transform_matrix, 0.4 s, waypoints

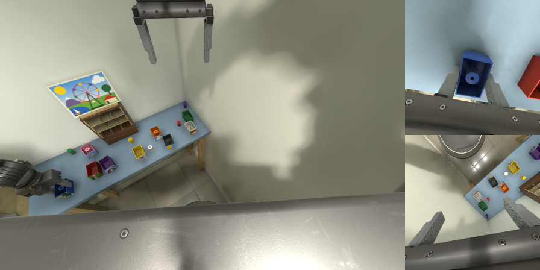R 440 30 513, 0 0 -100, 0 100 0, 110. L 289 615 36, 0 0 -100, 49 -87 0, 45. Base. Camera 121 -3 670, 55 -3 -84, -6 -100 0
right matrix: -1.000 0.000 0.000 0.440 0.000 1.000 0.000 0.030 0.000 0.000 -1.000 0.513; gripper: 0.110
left matrix: 0.871 0.491 -0.005 0.289 0.491 -0.871 -0.001 0.615 -0.005 -0.002 -1.000 0.036; gripper: 0.045
base: 0.000 0.000 0.000

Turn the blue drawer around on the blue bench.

left matrix: 0.871 0.491 -0.002 0.289 0.491 -0.871 -0.001 0.616 -0.002 0.000 -1.000 0.034; gripper: 0.059
